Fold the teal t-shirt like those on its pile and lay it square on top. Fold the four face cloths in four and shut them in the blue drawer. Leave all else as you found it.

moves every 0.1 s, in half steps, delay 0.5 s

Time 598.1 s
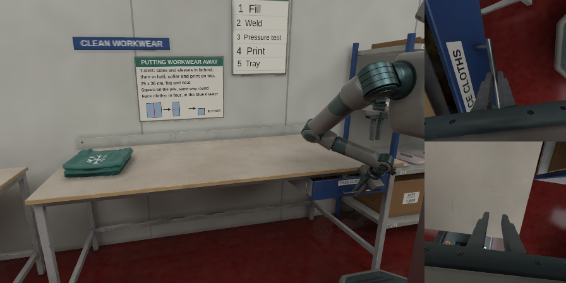C514 R734596618499600500598501520029e817521597 L687658570489583554517555418012e625569569

L497498512
L497498512
L497498512e485504495
L497498512e480510489
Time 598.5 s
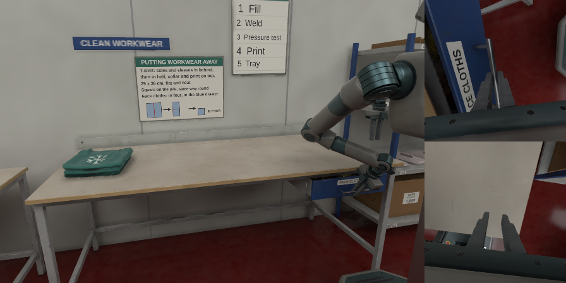C514 R734596618499600500598501520029e817521597 L687658571489583554517555418012e625569570

L495498511e479512485
L495498511e484506490
L495498511e488500497
L495498511
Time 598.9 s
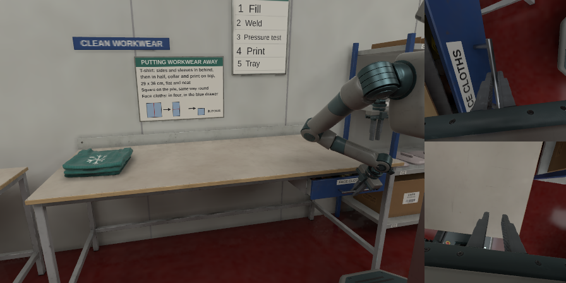C514 R734596618499600500598501520029e817521597 L686658573488583555517556419012e624569569

L495498511
L495498513
L495498515
L498498500500500500500
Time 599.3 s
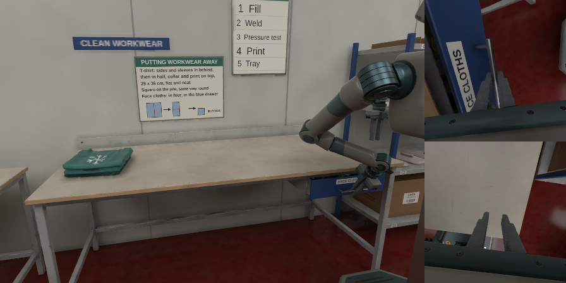C514 R734596618499600500598501520029e817521597 L686658574488583555517556419012e622570568

L498498500502500500500
hold
hold
hold
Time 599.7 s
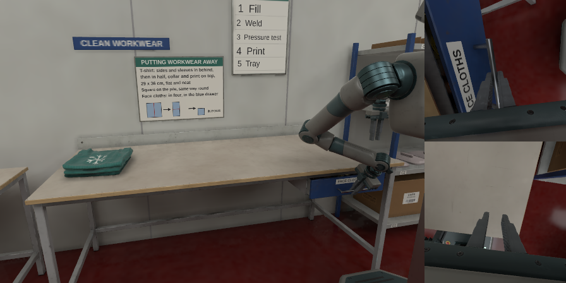C514 R735596618499600500598501520029e817521597 L686658574489583555517556419012e621570568

hold
hold
hold
L498498500502500500510
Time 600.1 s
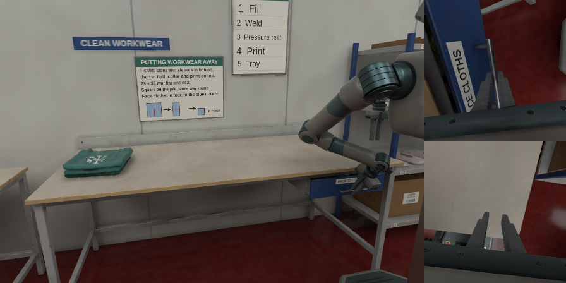C514 R734596618499600500598501520029e817521597 L686658574489583555517556419012e621571567

hold
L500498498502500498506
hold
hold
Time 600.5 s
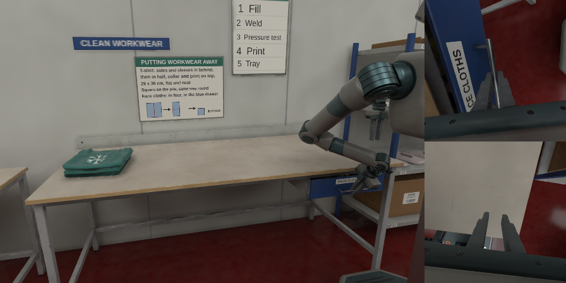C514 R735596618499600500598501520029e817521597 L686658574489583555517556419012e621571567

L498498498500500500500
hold
hold
hold
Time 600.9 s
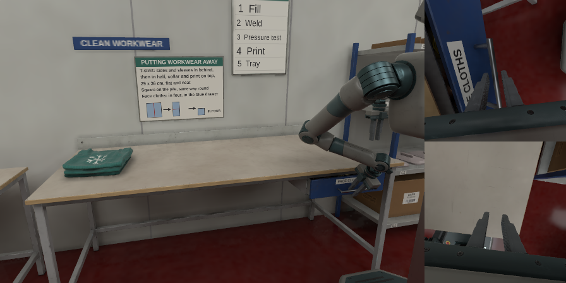C514 R734596618499600500598501520029e817521597 L686657575489582556517557420028e621571567

hold
hold
L500496500
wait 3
L500492492
L501484486
L503472478
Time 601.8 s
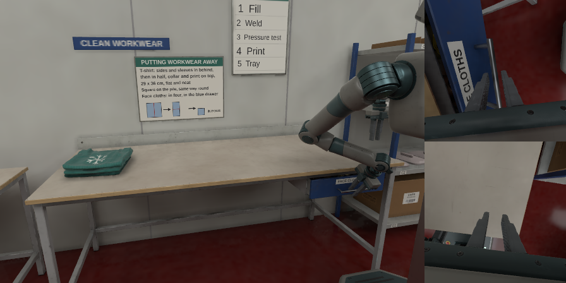C514 R734596618499600500598501520029e817521597 L686657575489582556517557419028e621571567

L504460472498500500500
L508450465
L507442459498500502504e512492509
L507440457496500501500e514492509
L507438457496500499505e514490511
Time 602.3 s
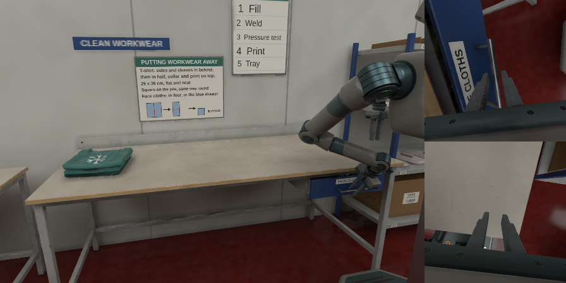C514 R734596618499600500598501520029e817521597 L686656573489582556517557419028e621571567

L507438457494498499500
L505438456494498499503
L505442458494500501500
L506448464494500499500
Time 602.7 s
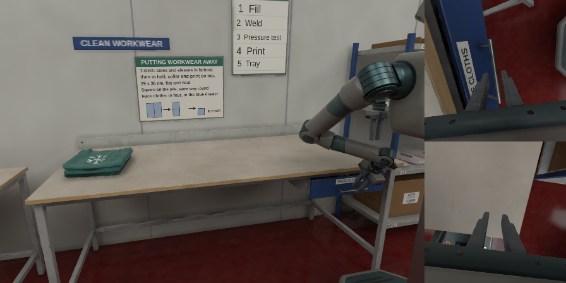C514 R734596618499600500598501520029e817521597 L687647568489583554517556419032e623570568

L504458470
L503468478
L501482486498500500500
hold
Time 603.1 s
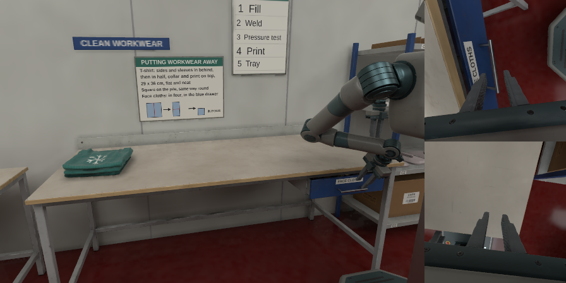C514 R735596618499600500598501520029e817521597 L689637560489585551518552417039e625569569

hold
hold
E502499
E518488
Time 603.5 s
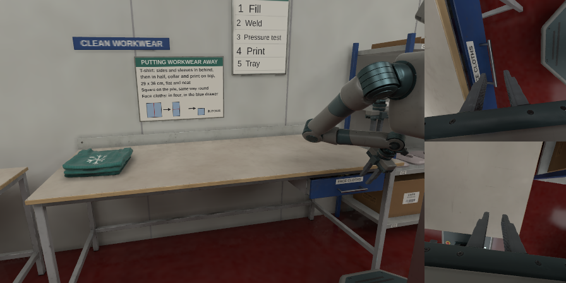C514 R734596618499600500598501520029e817521597 L690630556490586549518550415039e626570569

E547469
E581446
E608429
E618422
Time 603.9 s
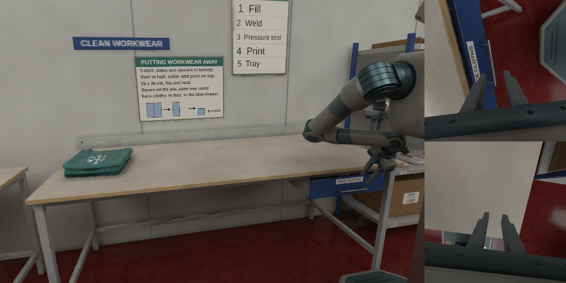C514 R734596618499600500598501520029e817521597 L690630556490587549518550415039e626569569

E610428
E583445
hold
hold
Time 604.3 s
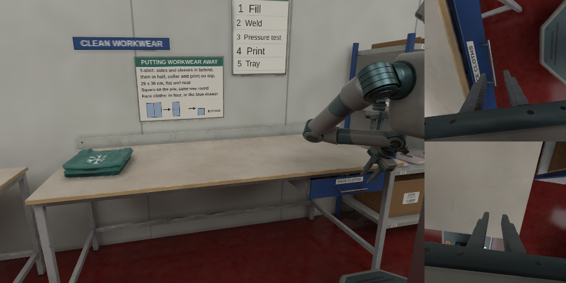C514 R734596618499600500598501520029e817521597 L690630556490587549518550415039e626569569

hold
hold
hold
hold
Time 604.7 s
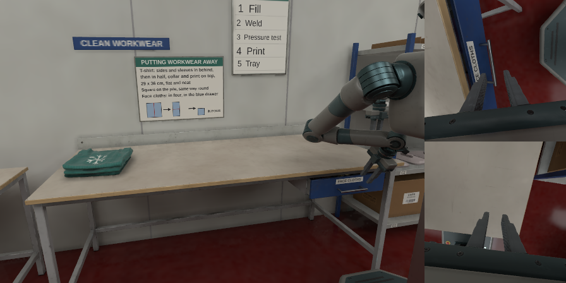C514 R734596618499600500598501520029e817521597 L690630556490587549518550415039e626569569

hold
hold
hold
hold
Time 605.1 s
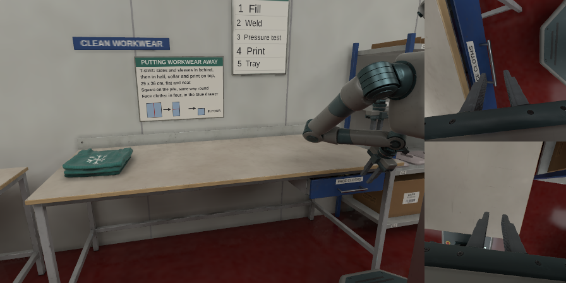C514 R734596618499600500598501520029e817521597 L690630556490587549518550415039e626569569

hold
hold
hold
hold
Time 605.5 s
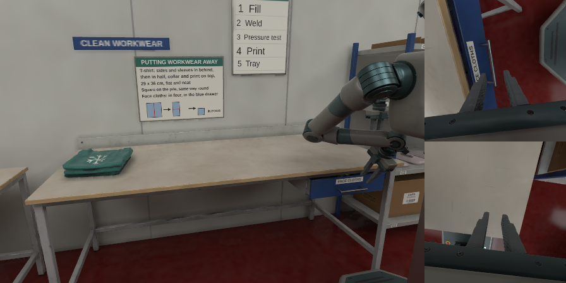C514 R734596618499600500598501520029e817521597 L690630556490587549518550415039e626569569

hold
hold
hold
hold
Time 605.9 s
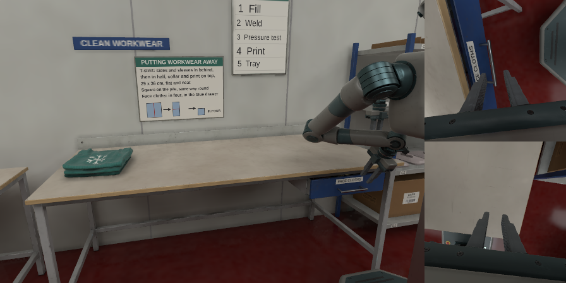C514 R734596618499600500598501520029e817521597 L690630556490587549518550415039e626569569

done
